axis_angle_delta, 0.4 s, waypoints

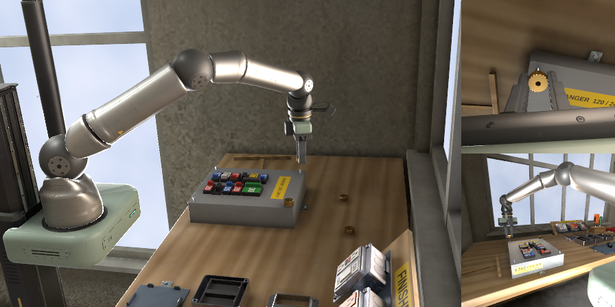R 566 399 109, 0 0 -100, 28 -96 0, 23. Camera 779 -1079 703, -26 90 -36, 97 25 -7

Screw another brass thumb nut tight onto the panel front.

position: -0.4 -0.1 -1.3; rotation: 0.02 0.00 1.00 8.2; gripper: 0.0
